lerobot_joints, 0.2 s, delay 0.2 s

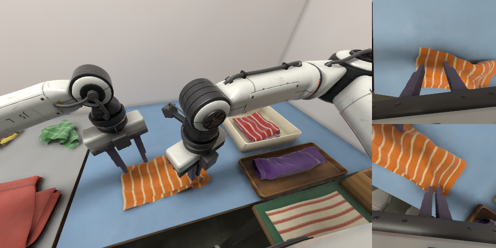R joints 99 33 -90 129 93 -90 73, 334 -95 66, 10 -1 -99, 38 -92 5, 8. L joints 88 28 -80 106 -89 97 98, 415 73 66, 0 -3 -100, 33 -94 3, 51. Torso joints 220. Base. Head -15 42. Camera 151 -22 436, 72 -19 -67, -26 -97 0
{"right_j1.pos": 98.8, "right_j2.pos": 32.6, "right_j3.pos": -90.3, "right_j4.pos": 128.7, "right_j5.pos": 92.7, "right_j6.pos": -90.3, "right_j7.pos": 73.5, "right_grip.pos": 7, "left_j1.pos": 87.5, "left_j2.pos": 27.6, "left_j3.pos": -79.7, "left_j4.pos": 105.9, "left_j5.pos": -89.5, "left_j6.pos": 97.4, "left_j7.pos": 97.6, "left_grip.pos": 40, "t1.pos": 220.0, "forward.pos": 0.0, "left.pos": 0.0, "turn_left.pos": 0.0, "pan.pos": -15.1, "tilt.pos": 41.9}

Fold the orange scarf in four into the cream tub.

{"right_j1.pos": 97.8, "right_j2.pos": 31.4, "right_j3.pos": -90.2, "right_j4.pos": 126.8, "right_j5.pos": 93.6, "right_j6.pos": -89.6, "right_j7.pos": 86.6, "right_grip.pos": 7, "left_j1.pos": 87.6, "left_j2.pos": 23.6, "left_j3.pos": -80.6, "left_j4.pos": 98.2, "left_j5.pos": -88.2, "left_j6.pos": 99.2, "left_j7.pos": 83.3, "left_grip.pos": 40, "t1.pos": 219.9, "forward.pos": 0.0, "left.pos": 0.0, "turn_left.pos": 0.0, "pan.pos": -15.1, "tilt.pos": 42.0}
